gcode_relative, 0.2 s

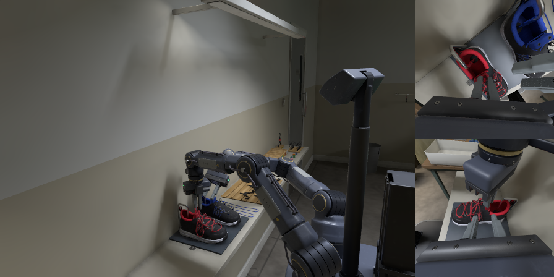R 570 -82 165, 9 77 -63, 99 0 14, 30. L 588 -10 141, 0 0 -100, -65 -76 0, 10. Base. Camera -27 975 719, 47 -85 -23, -88 -48 -4

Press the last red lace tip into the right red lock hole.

T2 G91 G1 X0.1 Y-0.1 Z1.3 A0.0 B0.0 C0.0 S19.0
